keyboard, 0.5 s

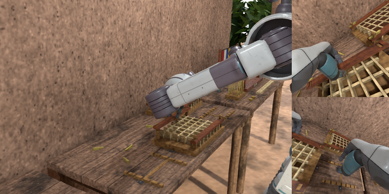R 428 529 1870, -1 100 1, -71 -1 70, 10, tips 21 37 153, 23 80 155, 8 55 93. L 161 640 1714, 1 100 1, 83 0 -55, 26, tips 21 -34 153, 30 -80 154, 6 -81 154. Base. Camera 754, 0 30 95, 100 0 0

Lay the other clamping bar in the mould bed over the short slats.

L> a1 f11 i1 j1 x15
